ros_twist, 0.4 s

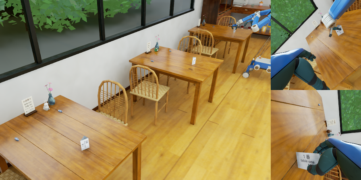R 722 -211 71, -1 -56 -83, 100 0 0, 41, tips 16 19 124, 21 74 125, 4 75 125. L 432 95 223, 0 0 -100, -100 0 0, 96, tips 15 12 123, 21 -106 124, 4 -106 125. Base. Camera -321 4599 1235, 51 -71 -49, -81 -58 0

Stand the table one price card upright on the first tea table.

right_twist: {linear: {x: -0.001, y: -0.009, z: -0.024}, angular: {x: -0.01, y: 0.00, z: 0.00}}
right_gripper: {position: 0.031}
right_thumb: {thumb_x: -0.002, thumb_y: 0.005, thumb_z: 0.000}
right_index: {index_x: 0.000, index_y: -0.010, index_z: 0.000}
right_middle: {middle_x: 0.000, middle_y: -0.009, middle_z: 0.001}
left_twist: {linear: {x: 0.000, y: 0.000, z: 0.000}, angular: {x: 0.00, y: 0.00, z: 0.00}}
left_gripper: {position: 0.096}
left_thumb: {thumb_x: 0.000, thumb_y: 0.000, thumb_z: 0.000}
left_index: {index_x: 0.000, index_y: 0.000, index_z: 0.000}
left_middle: {middle_x: 0.000, middle_y: 0.000, middle_z: 0.000}
cmd_vel: {linear: {x: 0.000, y: 0.000}, angular: {z: 0.000}}
